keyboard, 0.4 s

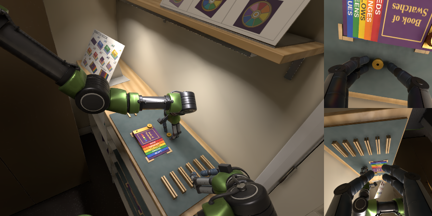R 174 476 290, -36 75 56, -84 0 -54, 16, tips 0 -16 145, 12 16 147, -12 16 147. L 105 615 598, 2 100 -4, -59 5 80, 38, tips 0 28 145, 12 -27 147, -12 -27 147. Camera 1527, 7 61 79, 99 -11 0

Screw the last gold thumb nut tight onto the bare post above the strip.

L> f1 x9 thumb 0 -4 1 index 0 6 0 middle 0 6 0
